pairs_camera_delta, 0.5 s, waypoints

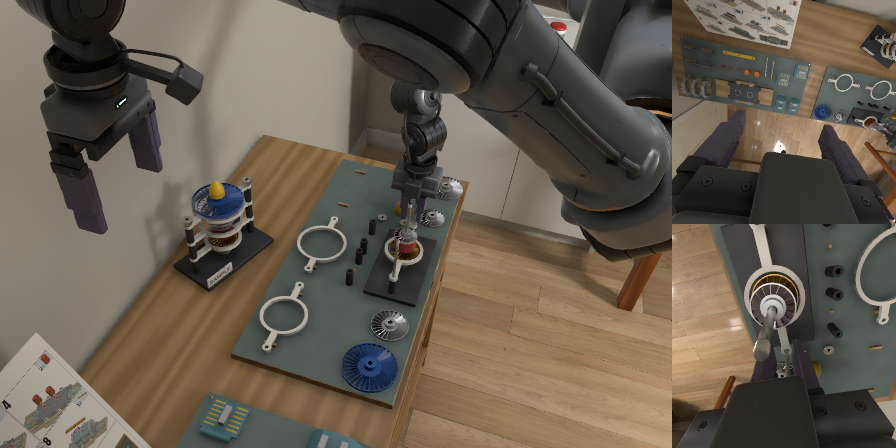R 166 -24 1364, -3 73 69, -94 -25 23, 23. L -221 -37 646, -3 73 68, 32 -64 70, 94. Base. Camera 1042, 3 -73 -68

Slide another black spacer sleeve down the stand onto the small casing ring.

R: position x=-76 y=+10 z=-24 rotation rx=-0.9 ry=+11.8 rz=+10.9 grip=+4 | L: position x=+0 y=+0 z=+0
